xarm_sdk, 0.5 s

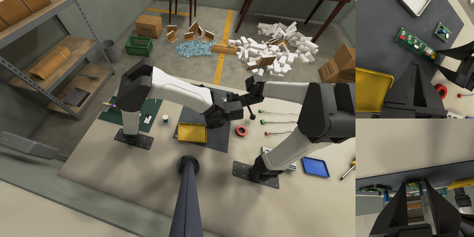R 348 -128 835, -5 70 -71, -100 -7 0, 39. L 289 -40 909, 48 -10 -87, 37 -88 31, 11. Camera -97 19 1448, 47 14 -87, 28 -96 0
right.set_servo_cartesian([348.3, -128.4, 835.1, 179.9, 44.6, -86.0])
right.set_gripper_position(439)
left.set_servo_cartesian([289.3, -40.0, 908.9, 160.5, -22.6, 30.8])
left.set_gripper_position(122)

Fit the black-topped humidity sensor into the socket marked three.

right.set_servo_cartesian([348.3, -128.5, 835.0, 179.9, 44.5, -86.0])
right.set_gripper_position(326)
left.set_servo_cartesian([310.3, -58.4, 895.9, 177.0, -34.7, 7.8])
left.set_gripper_position(9)
